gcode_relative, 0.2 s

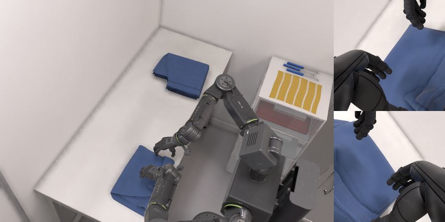R 446 -67 920, 0 0 -100, 94 34 0, 60, tips 13 3 105, 18 76 105, 3 76 105, -10 76 102, -23 75 92. L 447 72 921, 0 0 -100, -94 34 0, 60, tips 13 -3 104, 18 -76 105, 4 -76 105, -11 -76 102, -23 -78 91. Base. Camera 211 752 2268, 19 -61 -77, -91 -39 9

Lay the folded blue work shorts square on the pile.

T1 G91 G1 X11.5 Y-1.9 Z9.3 A0.0 B0.0 C0.0 S60.4
T2 G91 G1 X11.5 Y8.3 Z8.4
